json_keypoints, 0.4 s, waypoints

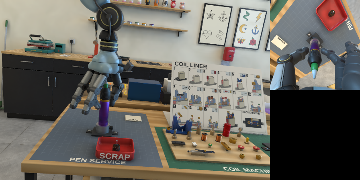R 772 -63 117, 0 0 -100, -88 -47 0, 39, tips 0 -32 176, 30 104 172, 0 30 178, -30 105 172. Base. Camera 579 -751 334, 39 89 -22, 92 -38 11
{"arm": {"points": [772.2, -63.2, 237.0, 798.1, -49.1, 117.1, 746.5, -76.8, 117.0], "thumb": [0.0, -32.0, 175.5], "index": [30.3, 103.8, 172.1], "middle": [0.0, 29.8, 177.5], "ring": [-30.3, 105.1, 171.6]}, "base": [0.0, 0.0, 0.000]}

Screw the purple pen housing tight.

{"arm": {"points": [772.3, -63.0, 251.2, 804.7, -45.4, 131.3, 740.1, -80.1, 131.1], "thumb": [0.0, -40.7, 175.5], "index": [30.3, 124.0, 157.8], "middle": [0.0, 38.4, 177.5], "ring": [-30.3, 123.0, 157.8]}, "base": [0.2, 0.0, 0.000]}
